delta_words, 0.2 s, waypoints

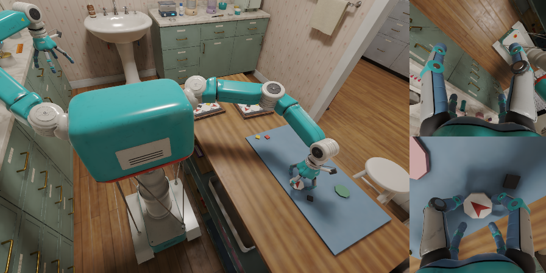R 453 724 429, 0 100 0, -85 0 -53, 66, tips 0 -40 123, 40 0 123, 0 40 123, -40 0 123. L -694 494 891, 0 100 0, 91 0 41, 126, tips 0 73 123, 73 0 123, 0 -73 123, -73 0 123. Base. Camera 768, 4 74 68, 100 -6 0

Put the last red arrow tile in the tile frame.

R right 1 down 10 near 1 open 1t500500500i500500500m500500500r500500500 L right 0 B500500500
